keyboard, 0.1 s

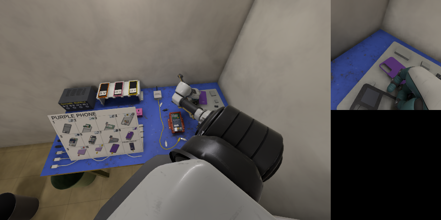R 183 712 611, -8 96 28, 96 0 27, 41, tips 15 8 116, 15 85 118, 6 44 74, -9 40 66, -21 39 59. Base. Head -47 55. Camera 735, 0 82 57, 100 0 0

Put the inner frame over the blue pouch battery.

> f1
